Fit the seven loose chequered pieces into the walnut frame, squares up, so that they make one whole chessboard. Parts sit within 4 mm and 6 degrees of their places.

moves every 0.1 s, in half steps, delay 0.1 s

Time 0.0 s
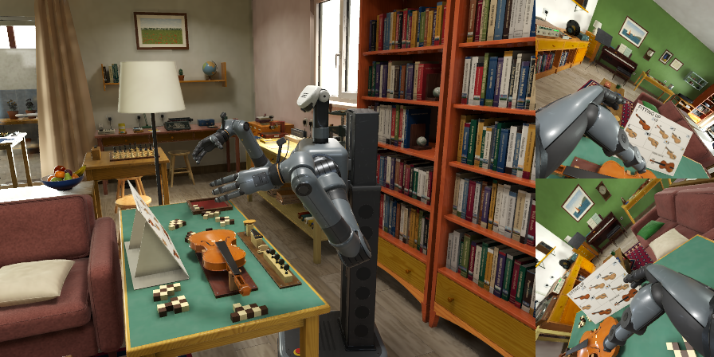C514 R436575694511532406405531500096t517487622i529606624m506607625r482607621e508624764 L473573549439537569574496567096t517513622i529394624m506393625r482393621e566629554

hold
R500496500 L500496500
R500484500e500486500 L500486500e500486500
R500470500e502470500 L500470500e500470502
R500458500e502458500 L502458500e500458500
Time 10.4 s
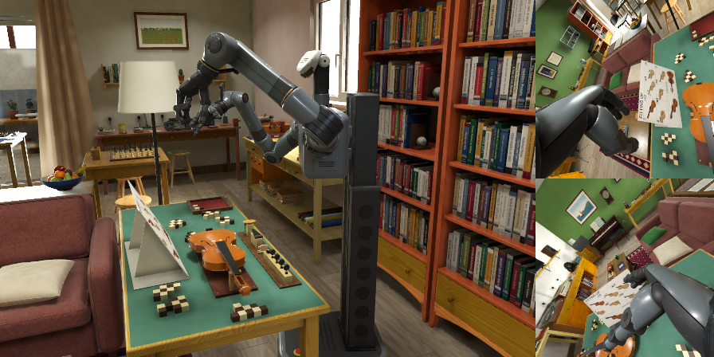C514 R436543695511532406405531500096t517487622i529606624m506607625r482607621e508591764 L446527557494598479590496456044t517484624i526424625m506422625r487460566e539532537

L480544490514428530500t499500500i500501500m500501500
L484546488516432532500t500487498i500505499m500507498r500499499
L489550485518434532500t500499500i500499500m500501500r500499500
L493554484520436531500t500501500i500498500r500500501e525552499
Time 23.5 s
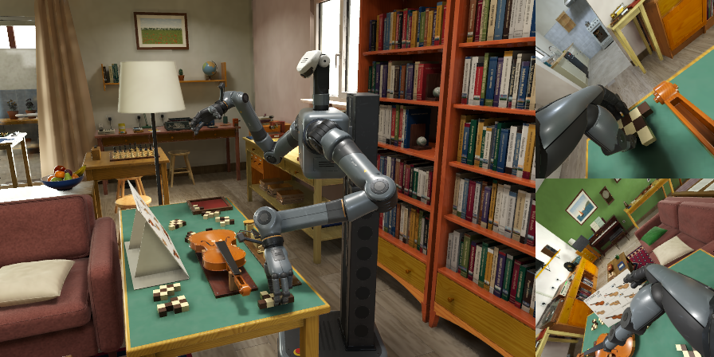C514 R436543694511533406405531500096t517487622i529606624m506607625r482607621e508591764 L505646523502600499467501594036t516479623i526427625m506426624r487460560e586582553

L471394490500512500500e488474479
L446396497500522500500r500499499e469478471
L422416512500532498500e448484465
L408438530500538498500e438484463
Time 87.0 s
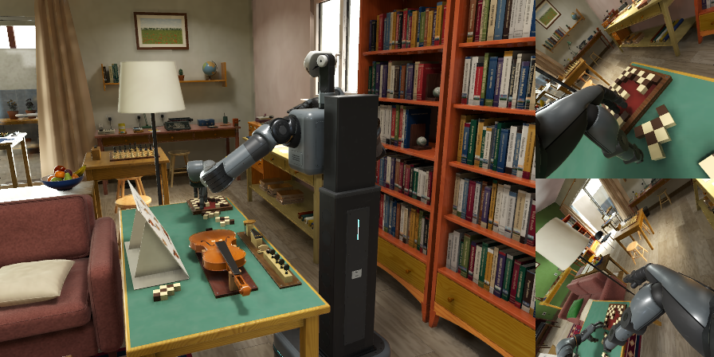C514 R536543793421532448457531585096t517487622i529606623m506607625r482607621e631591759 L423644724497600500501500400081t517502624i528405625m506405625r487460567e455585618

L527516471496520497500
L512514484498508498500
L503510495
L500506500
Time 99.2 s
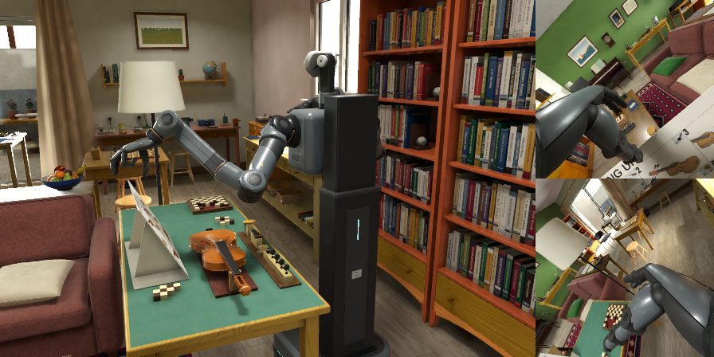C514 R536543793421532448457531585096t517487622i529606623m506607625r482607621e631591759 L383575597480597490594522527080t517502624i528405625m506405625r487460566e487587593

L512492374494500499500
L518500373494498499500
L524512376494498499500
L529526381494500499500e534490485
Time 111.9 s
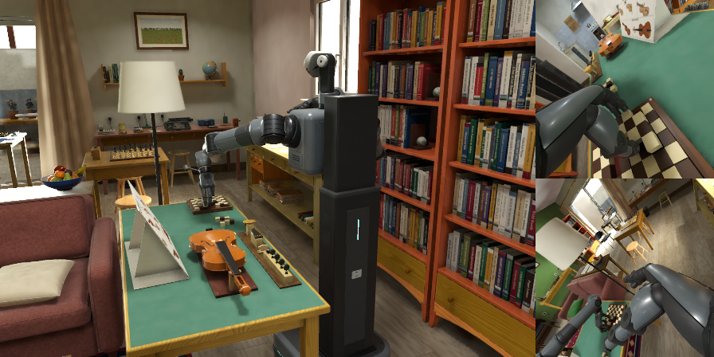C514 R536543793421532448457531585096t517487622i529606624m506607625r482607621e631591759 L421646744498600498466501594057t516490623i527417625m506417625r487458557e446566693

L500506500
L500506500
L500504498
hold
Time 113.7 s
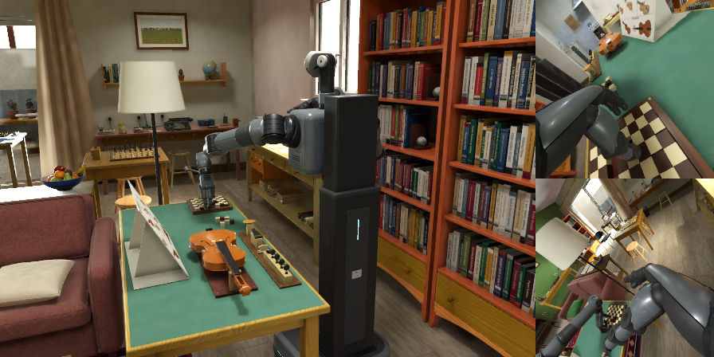C514 R536543793421532448457531585096t517487622i529606624m506607625r482607621e631591759 L421647743498600498466501594070t516497623i527411625m506410625r487459562e446567694

hold
hold
L502486498500496500500t500505500i500495500m500495500
L506474493500488500500
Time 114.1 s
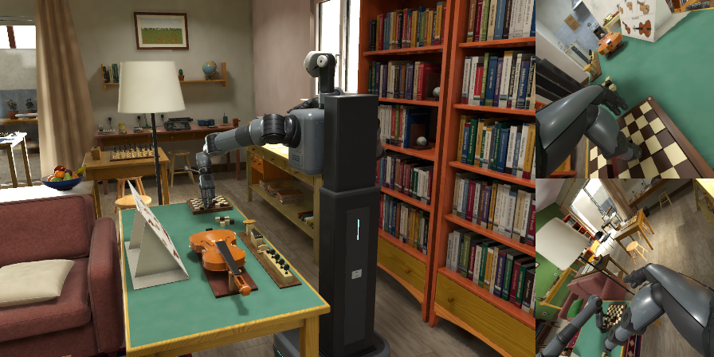C514 R536543793421532448457531585096t517487622i529606624m506607625r482607621e631591759 L422646744498600498464501593072t517498623i528409625m506409625r487460567e446567693

L516478475500468500500
L527490457502448500500i500498500
L535496442504434501500i500499500e460480410
L538502434508428502500e461472394
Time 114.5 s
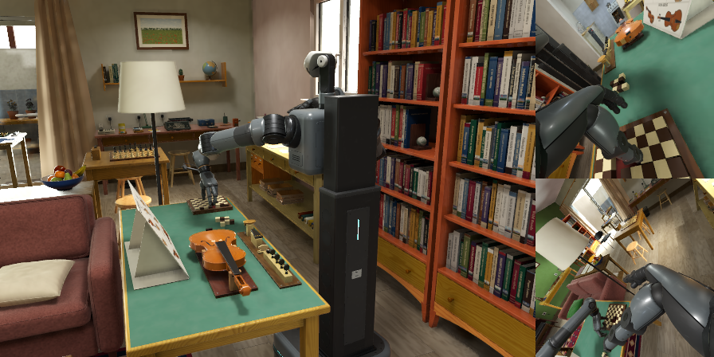C514 R536543793421532448457531585096t517487622i529606624m506607625r482607621e631591759 L426643737497600499441499581080t517502623i528405625m506405625r487460567e441565685

L541504429508426502500
L544506425506428499500
L545508422503430496500
L545508420499432494500
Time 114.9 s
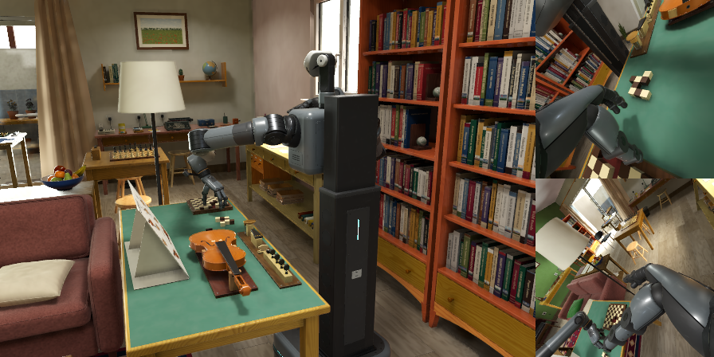C514 R536543793421532448457531585096t517487622i529606624m506607625r482607621e631591759 L435645722495600502408494539080t517502623i528405625m506405625r487460567e435558661

L543504421498436491500
L540500425500442492500
L533500441499458496500
L522504462498474498500
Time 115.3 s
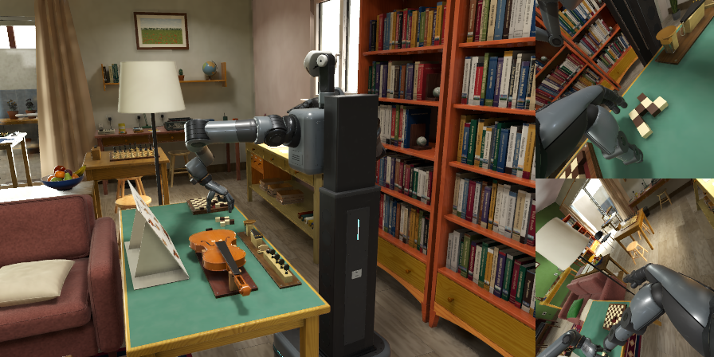C514 R536543793421532448457531585096t517487622i529606623m506607625r482607621e631591759 L444645706498600500400498495080t517502623i528405625m506405625r487460567e436547641

L512508484500486498500
L503508495
hold
hold
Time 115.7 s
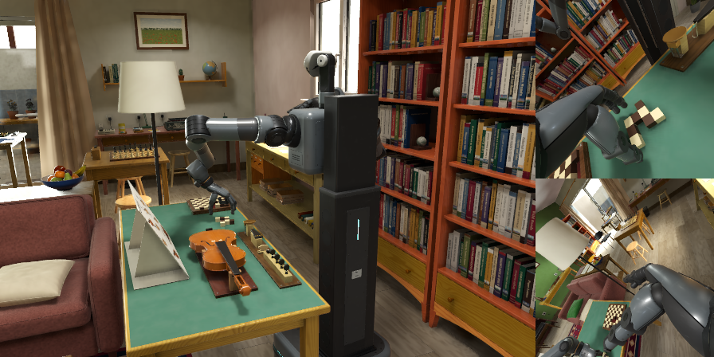C514 R536543793421532448457531585096t517487622i529606623m506607625r482607621e631591759 L446647702499600500401499486080t517502623i528405625m506405625r487460567e437543636

L500500500
hold
hold
L500510500500502500500
L500520500
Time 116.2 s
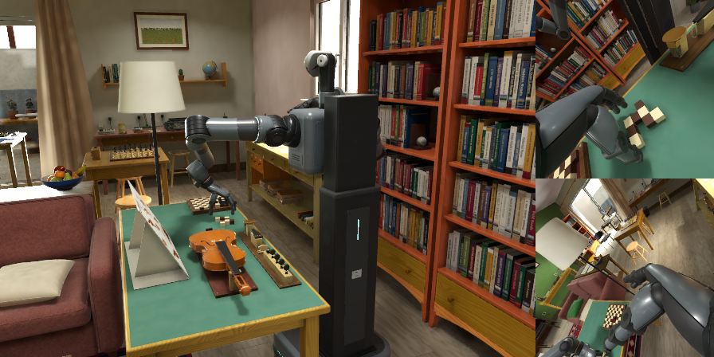C514 R536543793421532448457531585096t517487622i529606624m506607625r482607621e631591759 L446647702499600500401499487080t517502623i528405625m506405625r487460567e437544637

L500526500
L500524500e498510510
L500518500
L500510502
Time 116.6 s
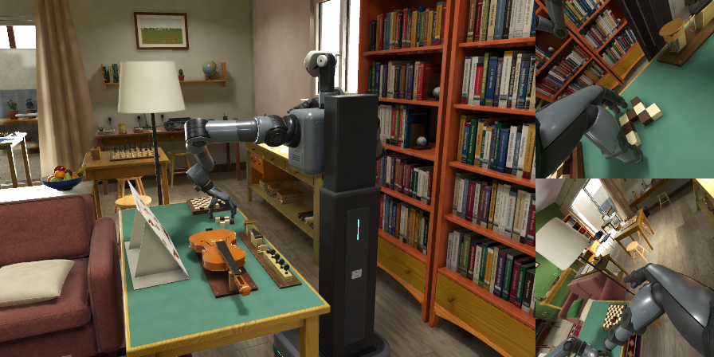C514 R536543793421533448457531585096t517487622i529606624m506607625r482607621e631591759 L446652702499600500401499487080t517502623i528405625m506405625r487460567e436547638

hold
hold
hold
L500500500
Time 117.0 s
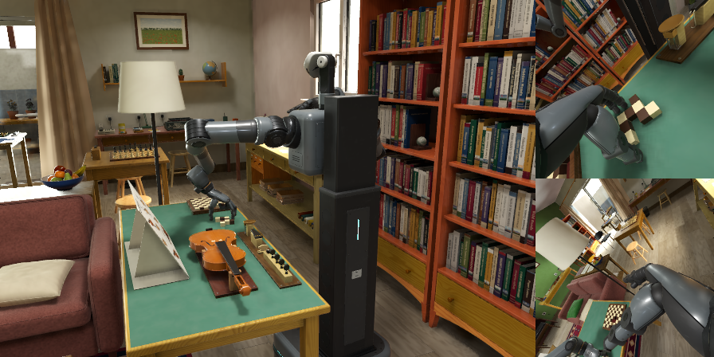C514 R536543793421532448457531585096t517487622i529606623m506607625r482607621e631592760 L446653702499600500401499487080t517502623i528405625m506405625r487460567e436548639

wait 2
Lt500494500i499506500m500505500
Lt500488500i499511500m500511500
Lt500487500i499512500m500512500
Lt500498500i500501500m500501500
Lt500494500i500503500m500502499r500499499
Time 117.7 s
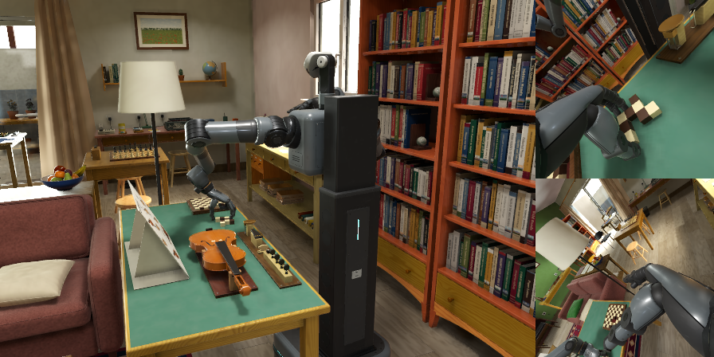C514 R536543793421532448457531585096t517487622i529606624m506607625r482607621e631592760 L446653702499600500401499487062t517492624i527414625m506414625r487460567e436548639

Lt501488500i500505500m500505499r500500497
Lt501483499i499508500m500508499
Lt501485499i499508500r500500497
L500492500t501484498i499509499m500508499r500500497
L500480500r500500497
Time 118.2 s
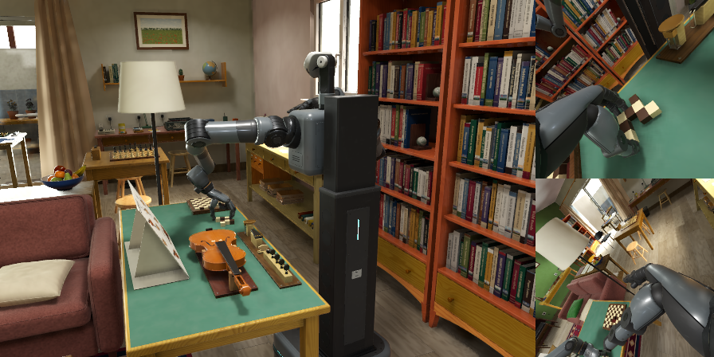C514 R536543793421532448457531585096t517487622i529606624m506607625r482607621e631592760 L446653702499600500401499487058t517489624i527415625m506415624r487460563e436548639

L494470509500494500500r500500497
L486470528500480500500r500500497
L474472548500466498500
L462476564500452498500r500499498
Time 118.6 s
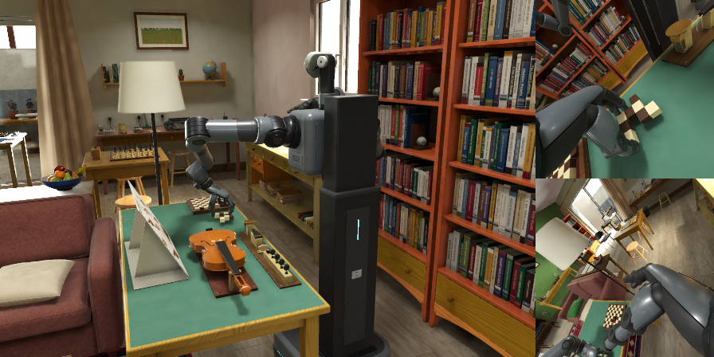C514 R536543793421532448457531585096t517487622i529606624m506607625r482607621e631592760 L444648705499600500402499481057t517489623i527416624m506416624r487460560e437545638

L457474571500442500500
L455470570500440500500
L455462566500438500500r500499499
L456458562500436500500
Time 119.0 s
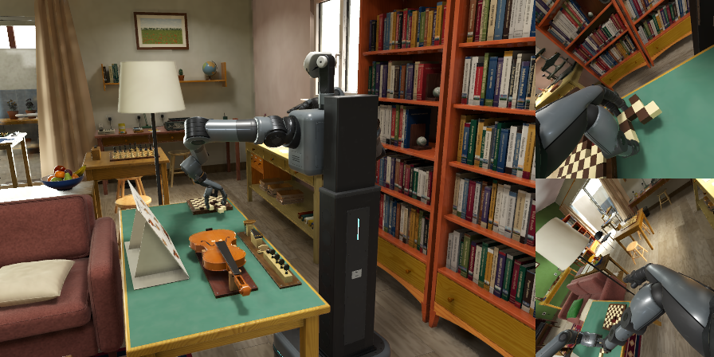C514 R536543793421533448457531585096t517487622i529606624m506607625r482607621e631592760 L435642720499600499417499444057t517489623i527416624m506416624r487459558e436545640

L456452556502436500500
L459448551502434500500e503470496
L462448543500434500500e505462495
L470446537500432500500e506470491
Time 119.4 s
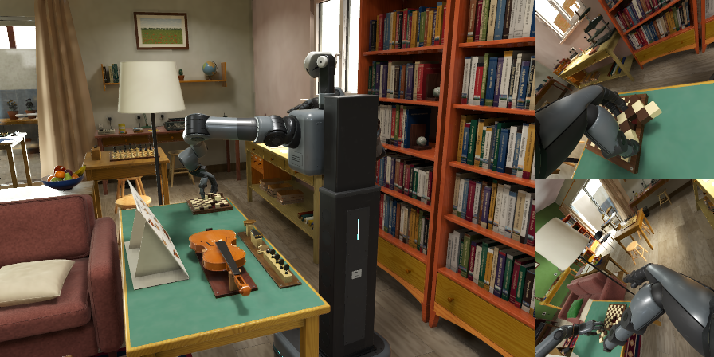C514 R536543793421532448457531585096t517487622i529606624m506607625r482607621e631591759 L426633732499600499453499412057t517489623i527416624m506416624r487458557e436541639

L475448530500434500500e507478485
L483452521500436500500
L488458516500438500500
L495464513500438500500
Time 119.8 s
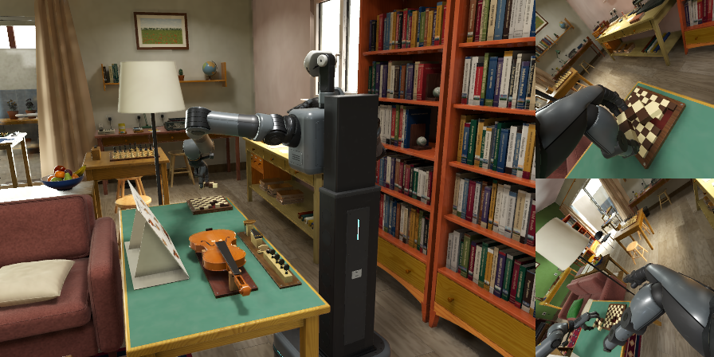C514 R536543793421532448457531585096t517487622i529606623m506607625r482607621e631591759 L420622739500600498501498400057t517489623i527416624m506416624r487458557e438535637

L500470510500436500500
L505476507500430502500
L511482506500422502500
L518494504502416500500
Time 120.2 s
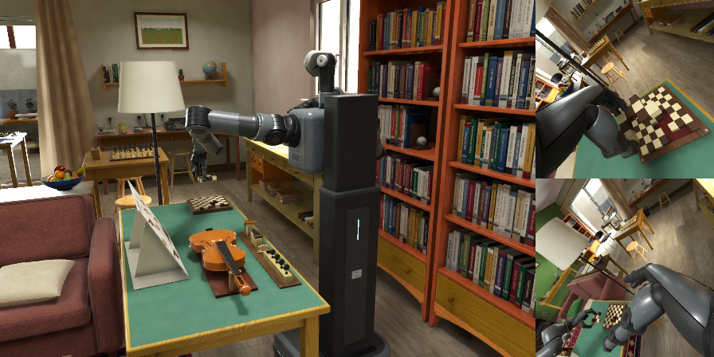C514 R536543793421532448457531585096t517487622i529606624m506607625r482607621e631591759 L419615741500600498547498412057t517489623i527416624m506416624r487458557e438535636

L524508503502414500500
L530522504500418500500e483556560
L533534507498420500500e484562574
L537546508498422500500e491572584
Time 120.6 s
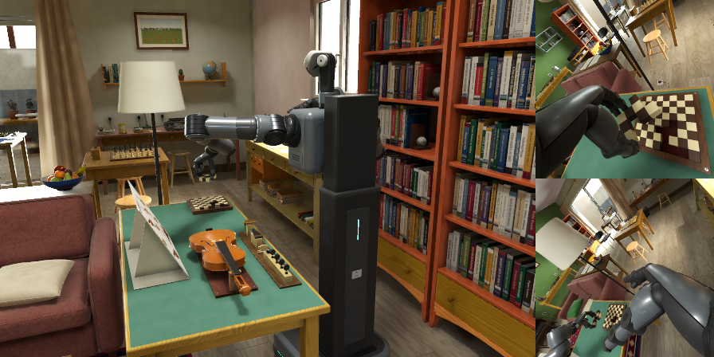C514 R536543793421533448457531585096t517487622i529606624m506607625r482607621e631591759 L424616742500600499590500456057t517489623i527416624m506416624r487458557e435544644

L539558508498426500500e499576584
L539566508498432500500e509576586
L537570510498440500500e516572579
L529566508498454500500e518558559
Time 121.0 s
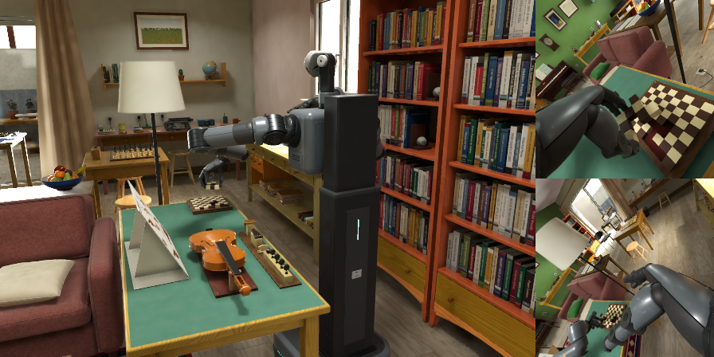C514 R536543793421533448458531585096t517487622i529606624m506607625r482607621e631591759 L433629744500600499599500515057t517489623i527416624m506416624r487458557e436563665

L517552506498472500500
L510534502500486500500
L504518501
hold
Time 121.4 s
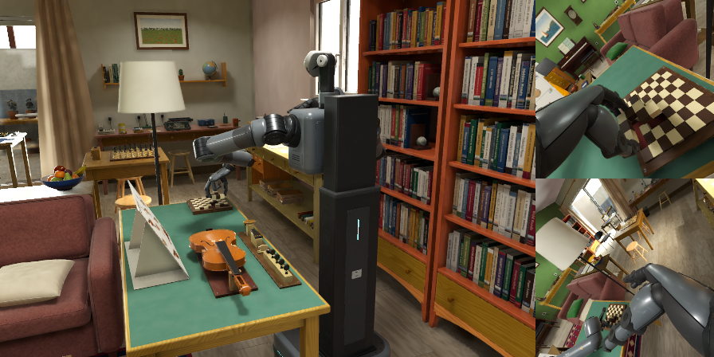C514 R536543793421533448458531585096t517487622i529606623m506607625r482607621e631591759 L436639746500600498594501533057t517489623i527416624m506416624r487458557e438568670

L500500500500500500500
hold
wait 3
L500510500
L502520500502498502500
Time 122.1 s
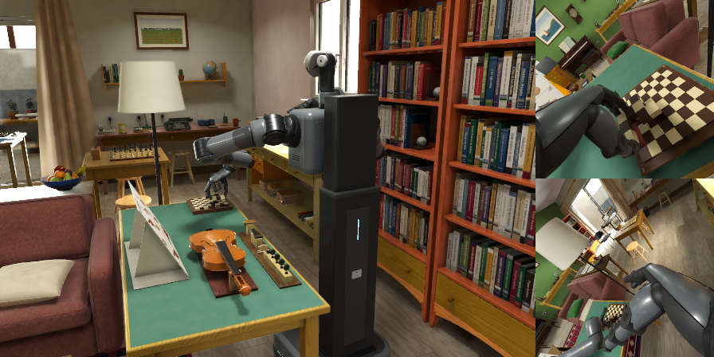C514 R536543793421532448457531585096t517487622i529606623m506607625r482607621e631591759 L436640746500600498594501534057t517489623i527416624m506416624r487458557e438569670

L502524498
L500522498
L500518498
L500512500
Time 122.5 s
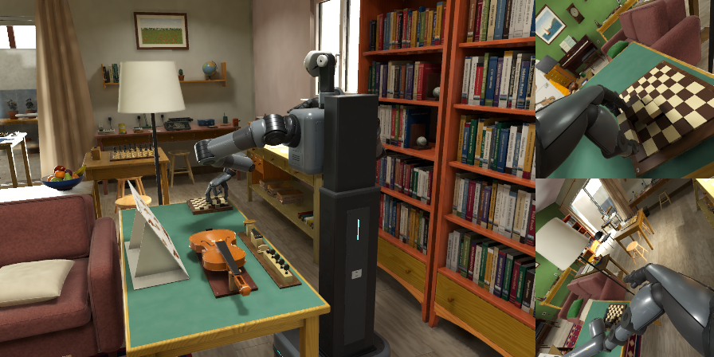C514 R536543793421532448457531585096t517487622i529606623m506607625r482607621e631591759 L437645745499600499594502534057t517489623i527416624m506416624r487458557e439571670

hold
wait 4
L500502500
L500502498500502500500
L500504498
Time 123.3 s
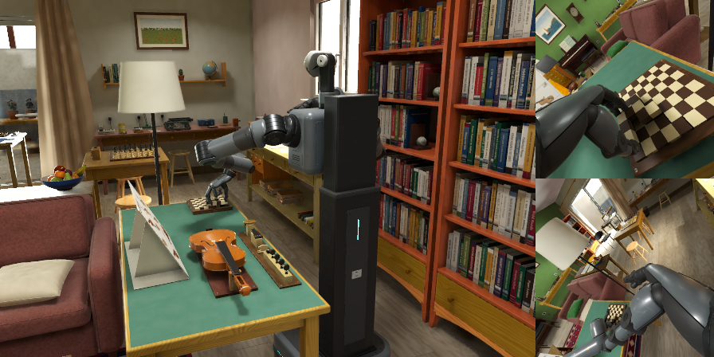C514 R536543793421532448457531585096t517487622i529606623m506607625r482607621e631591759 L436646745499600499594502534057t517489623i527416624m506416624r487458557e439572671

L500504500
L500506500
L500506500
hold
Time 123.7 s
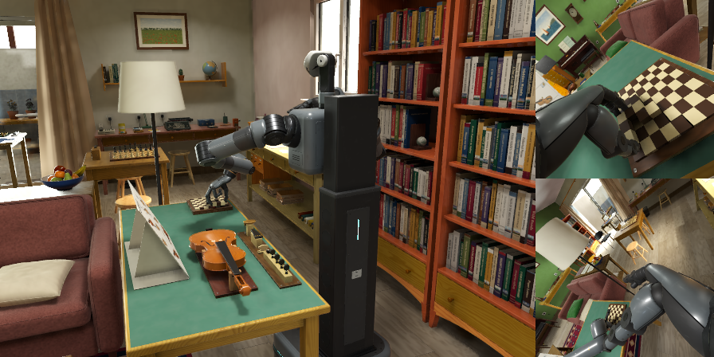C514 R536543793421532448457531585096t517487622i529606624m506607625r482607621e631591759 L436647745499600499594502533057t517489623i527416624m506416624r487458557e440573671

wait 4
Lt501492500i500504500m500504500
Lt499500500i500501500m500501500
Lt500501500i500499500m500499500
Lt500501500i500498500m500498500
Lt500501500i500498500m500497500
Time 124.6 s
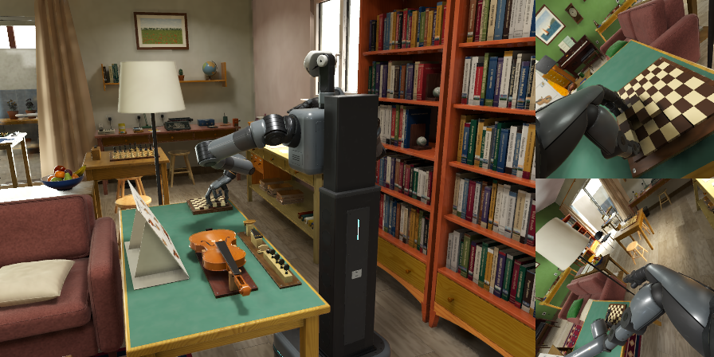C514 R536543793421532448457531585096t517487622i529606624m506607625r482607621e631591759 L436647745499600499594502534061t516491624i527415624m506414625r487458557e440573671

Lt500502500i500497500m500497500
Lt500505500i500496500m500496500r500501504
Lm500498500r500501505
Lm500499500r500501505
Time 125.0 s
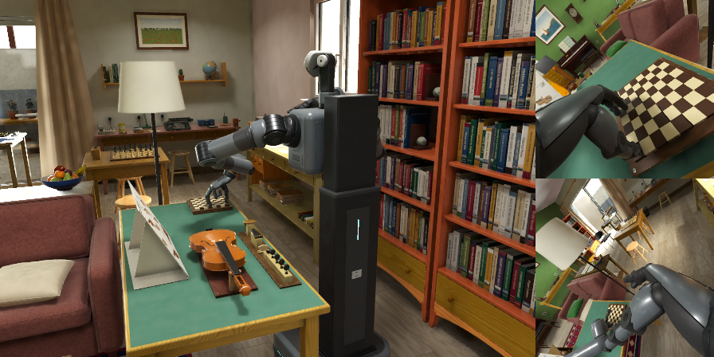C514 R536543793421532448457531585096t517487622i529606623m506607625r482607621e631591759 L436647745499600499594502533068t516495624i527411624m506410625r487459559e440573671

Lr500501505
Lr500501505
hold
hold
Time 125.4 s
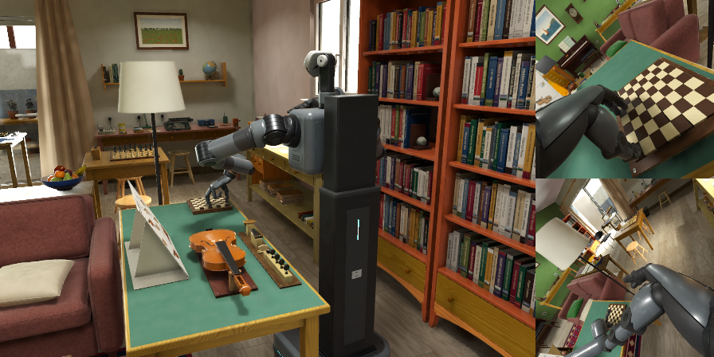C514 R536543793421532448457531585096t517487622i529606624m506607625r482607621e631591759 L436647745499600499594502533070t516497624i528410624m506410625r487460566e440573671

L500484500t500505500i500495500m500495500
L500462500t500511500i501493501m500489500
L500432498502502502500t501515498i501488500m500484500e486466489
L500410498503508505500e483454482
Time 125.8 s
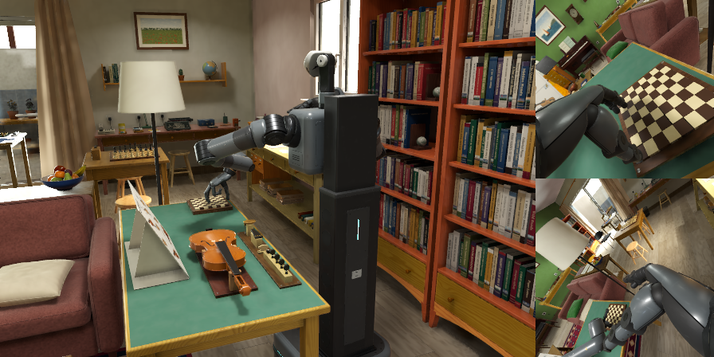C514 R536543793421532448457531585096t517487622i529606624m506607625r482607621e631591759 L436642745498600499594502533086t516505624i528403625m506402625r487460566e439571670

L500400498509518508500i501493498e483450472
L503408496516526513500e484450458
L503436495519534518500t500501500
L501460496519536518500
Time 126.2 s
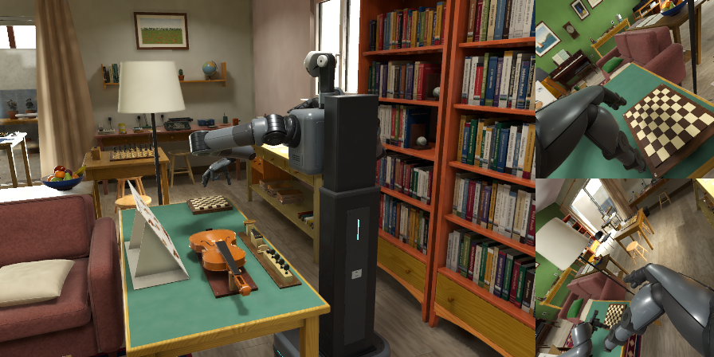C514 R536543793421532448457531585096t517487622i529606624m506607625r482607621e631591759 L437622745491599508598507519096t517513622i529397625m506393625r487460566e435561664

L500482498515528515500
L502496498510518510500
L502500500505510503500
L500500500502504500500
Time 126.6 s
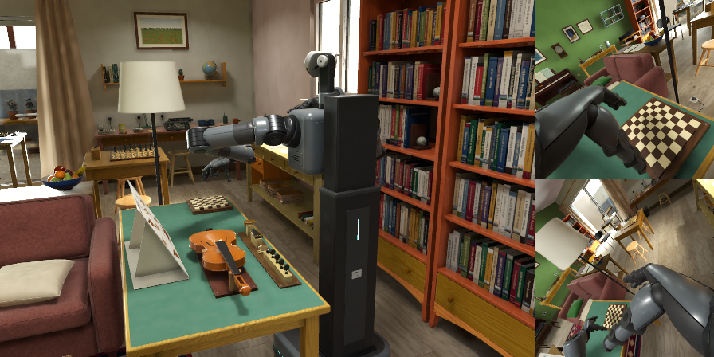C514 R536543793421532448457531585096t517487622i529606624m506607625r482607621e631591759 L437619745484597520599516502096t517513622i529398625m506393625r487460566e434556655

hold
hold
hold
hold
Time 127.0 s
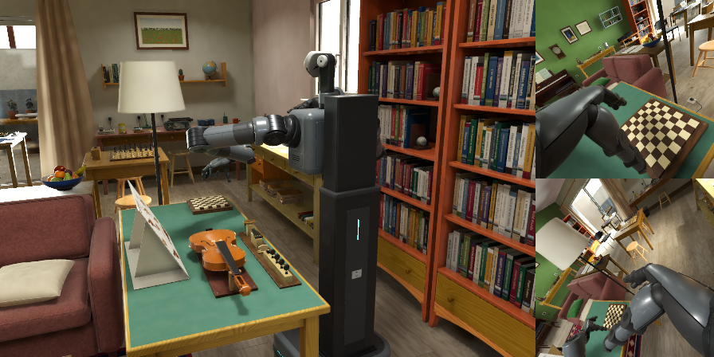C514 R536543793421532448457531585096t517487622i529606624m506607625r482607621e631591759 L437618745484597521599516501096t517513622i529398625m506393625r487460566e434556654

hold
hold
hold
hold
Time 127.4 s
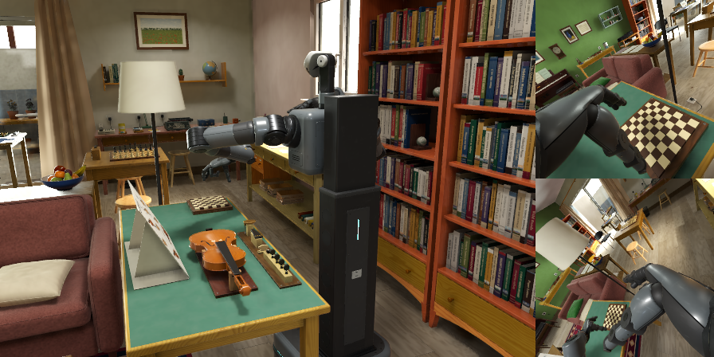C514 R536543793421532448457531585096t517487622i529606624m506607625r482607621e631591759 L437619745484597520599516501096t517513622i529398625m506393625r487460566e434556654

done
